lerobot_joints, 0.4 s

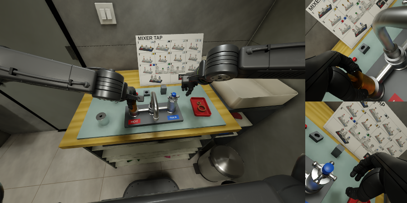R joints 138 57 -125 133 76 -67 78, 447 -189 143, 0 0 -100, 100 -1 0, 20, tips 13 23 105, 20 56 105, 5 56 105, -8 34 55, -18 33 50. L joints 126 32 -118 131 69 -63 95, 437 51 101, 0 0 -100, -98 18 0, 31, tips 13 -16 105, 21 -59 106, 5 -60 105, -8 -33 55, -18 -33 50. Torso joints 626. Base. Head -6 48. Camera 132 -9 445, 67 -7 -74, -10 -99 0
{"right_j1.pos": 138.3, "right_j2.pos": 56.5, "right_j3.pos": -125.4, "right_j4.pos": 133.5, "right_j5.pos": 75.9, "right_j6.pos": -67.4, "right_j7.pos": 78.3, "right_grip.pos": 25, "right_thumb_x.pos": 12.8, "right_thumb_y.pos": 22.7, "right_thumb_z.pos": 104.5, "right_index_x.pos": 20.0, "right_index_y.pos": 55.5, "right_index_z.pos": 105.3, "right_middle_x.pos": 5.5, "right_middle_y.pos": 55.8, "right_middle_z.pos": 105.1, "right_ring_x.pos": -8.1, "right_ring_y.pos": 33.7, "right_ring_z.pos": 55.4, "right_little_x.pos": -17.9, "right_little_y.pos": 32.6, "right_little_z.pos": 50.2, "left_j1.pos": 126.3, "left_j2.pos": 32.0, "left_j3.pos": -118.1, "left_j4.pos": 130.7, "left_j5.pos": 68.9, "left_j6.pos": -62.9, "left_j7.pos": 94.7, "left_grip.pos": 38, "left_thumb_x.pos": 13.0, "left_thumb_y.pos": -15.9, "left_thumb_z.pos": 104.7, "left_index_x.pos": 20.5, "left_index_y.pos": -58.9, "left_index_z.pos": 106.0, "left_middle_x.pos": 4.9, "left_middle_y.pos": -59.5, "left_middle_z.pos": 105.5, "left_ring_x.pos": -7.9, "left_ring_y.pos": -33.4, "left_ring_z.pos": 54.9, "left_little_x.pos": -17.9, "left_little_y.pos": -32.5, "left_little_z.pos": 49.9, "t1.pos": 626.1, "forward.pos": 0.0, "left.pos": 0.0, "turn_left.pos": 0.0, "pan.pos": -5.7, "tilt.pos": 47.9}

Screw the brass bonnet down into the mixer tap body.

{"right_j1.pos": 138.2, "right_j2.pos": 56.5, "right_j3.pos": -125.4, "right_j4.pos": 133.5, "right_j5.pos": 75.8, "right_j6.pos": -67.4, "right_j7.pos": 78.4, "right_grip.pos": 25, "right_thumb_x.pos": 13.3, "right_thumb_y.pos": 22.8, "right_thumb_z.pos": 104.8, "right_index_x.pos": 19.9, "right_index_y.pos": 56.0, "right_index_z.pos": 105.1, "right_middle_x.pos": 5.5, "right_middle_y.pos": 55.6, "right_middle_z.pos": 105.1, "right_ring_x.pos": -8.1, "right_ring_y.pos": 33.8, "right_ring_z.pos": 55.5, "right_little_x.pos": -17.7, "right_little_y.pos": 32.7, "right_little_z.pos": 50.0, "left_j1.pos": 120.2, "left_j2.pos": 43.6, "left_j3.pos": -116.7, "left_j4.pos": 122.2, "left_j5.pos": 97.8, "left_j6.pos": -38.8, "left_j7.pos": 13.5, "left_grip.pos": 16, "left_thumb_x.pos": 14.1, "left_thumb_y.pos": -32.2, "left_thumb_z.pos": 101.4, "left_index_x.pos": 19.4, "left_index_y.pos": -50.2, "left_index_z.pos": 103.8, "left_middle_x.pos": 4.7, "left_middle_y.pos": -52.3, "left_middle_z.pos": 102.8, "left_ring_x.pos": -7.9, "left_ring_y.pos": -33.9, "left_ring_z.pos": 52.4, "left_little_x.pos": -17.4, "left_little_y.pos": -33.0, "left_little_z.pos": 47.9, "t1.pos": 626.6, "forward.pos": 0.0, "left.pos": 0.0, "turn_left.pos": 0.0, "pan.pos": -5.8, "tilt.pos": 47.9}
